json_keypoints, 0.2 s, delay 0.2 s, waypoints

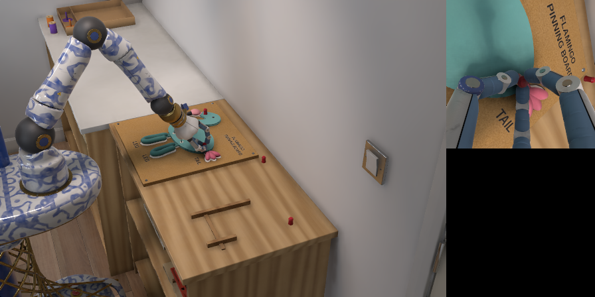R 602 60 42, 57 7 -82, 50 -82 27, 10, tips 0 -11 145, 13 6 146, -10 9 146. Base. Camera 45 -1510 1151, 31 77 -56, 92 -38 -2
{"arm": {"points": [534.1, 50.7, 140.7, 594.5, 71.9, 38.1, 609.5, 47.5, 46.2], "thumb": [0.0, -11.0, 144.8], "index": [12.7, 6.4, 146.3], "middle": [-9.9, 9.0, 145.6]}, "base": [0.0, 0.0, 0.000]}

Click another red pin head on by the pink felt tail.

{"arm": {"points": [534.5, 51.3, 145.0, 596.9, 67.9, 43.4, 607.0, 51.5, 48.9], "thumb": [0.0, -1.9, 140.3], "index": [-3.6, -2.1, 138.0], "middle": [2.6, -2.5, 137.5]}, "base": [-0.1, 0.4, 0.000]}
